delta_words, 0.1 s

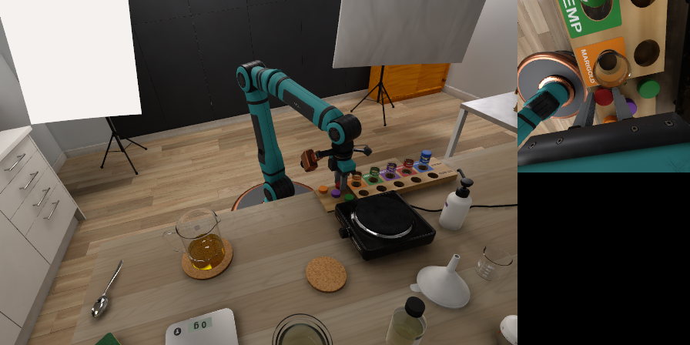R 225 669 802, 0 100 0, 23 0 -97, 31. Base. Camera 1603, -7 59 81, 99 12 0

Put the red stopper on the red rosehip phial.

R up 1 tipaway 0 close 30 B500500500
